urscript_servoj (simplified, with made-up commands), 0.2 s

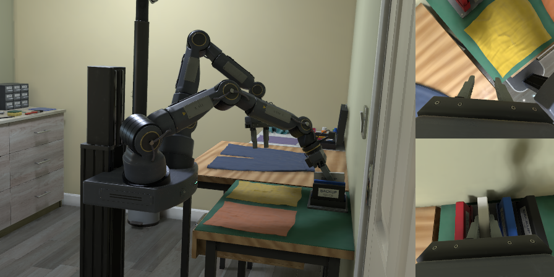R joints -49 83 -36 46 -2 41 44, 662 165 877, 56 0 -83, 0 -100 0, 19. L joints 56 6 38 117 -16 47 -55, 372 326 953, 15 -15 -98, -70 -71 0, 46. Torso joints 495. Base. Camera 654 -1681 1305, -24 96 -16, 97 25 5
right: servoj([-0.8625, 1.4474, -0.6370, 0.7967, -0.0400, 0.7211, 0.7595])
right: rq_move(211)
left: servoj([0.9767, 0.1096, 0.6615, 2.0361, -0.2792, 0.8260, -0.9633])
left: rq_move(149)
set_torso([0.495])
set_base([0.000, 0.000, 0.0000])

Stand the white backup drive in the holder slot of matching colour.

right: servoj([-0.8264, 1.4590, -0.6072, 0.7343, -0.0277, 0.7837, 0.7273])
right: rq_move(255)
set_base([0.000, 0.000, 0.0001])
